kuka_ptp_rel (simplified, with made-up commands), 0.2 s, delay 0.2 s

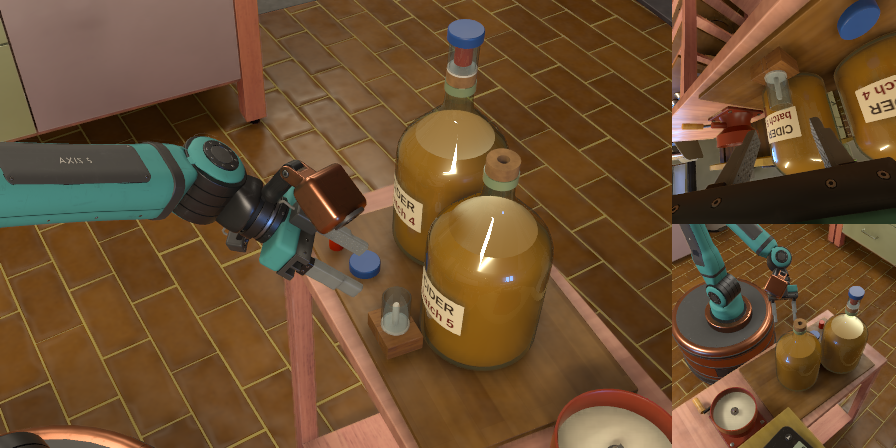R joints -3 -19 140 -71 42 100, 526 -121 143, 54 -61 -57, 75 67 0, 61. Camera 9 -686 975, 46 54 -70, 75 -66 -1

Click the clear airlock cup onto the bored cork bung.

PTP_REL {A1 0.03, A2 0.11, A3 0.01, A4 -0.21, A5 0.13, A6 0.26}
